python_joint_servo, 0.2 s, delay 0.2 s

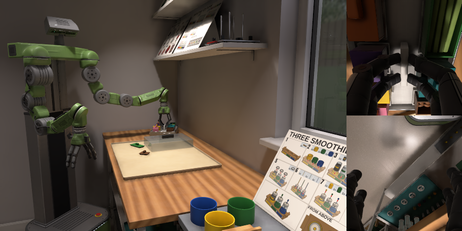R joints 6 -27 53 90 114 155 18, 400 -228 37, 0 0 -100, 0 100 0, 126, tips 18 -74 147, 18 74 147, -18 74 147, -18 -74 147. L joints 52 23 44 38 135 129 -78, 416 627 71, 3 0 -100, 94 35 3, 5, tips 18 10 146, 18 -11 146, -18 -11 146, -18 11 145. Torso joints 649. Base. Camera 1421 -1184 480, -45 88 -16, 89 45 -1
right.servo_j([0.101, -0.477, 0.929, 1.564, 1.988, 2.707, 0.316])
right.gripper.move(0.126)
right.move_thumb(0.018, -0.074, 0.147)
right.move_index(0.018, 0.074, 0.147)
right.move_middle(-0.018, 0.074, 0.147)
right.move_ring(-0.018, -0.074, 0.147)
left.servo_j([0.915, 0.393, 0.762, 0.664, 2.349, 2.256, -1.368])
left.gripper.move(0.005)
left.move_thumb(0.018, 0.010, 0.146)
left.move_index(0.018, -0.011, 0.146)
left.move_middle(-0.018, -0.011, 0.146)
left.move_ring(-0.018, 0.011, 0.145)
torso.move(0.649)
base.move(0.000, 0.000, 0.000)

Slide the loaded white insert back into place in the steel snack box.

right.servo_j([0.102, -0.477, 0.928, 1.565, 1.989, 2.706, 0.316])
left.servo_j([0.915, 0.390, 0.745, 0.673, 2.364, 2.233, -1.352])
left.gripper.move(0.000)
left.move_thumb(0.018, -0.014, 0.132)
left.move_index(0.018, 0.022, 0.125)
left.move_middle(-0.018, 0.022, 0.125)
left.move_ring(-0.018, -0.021, 0.125)
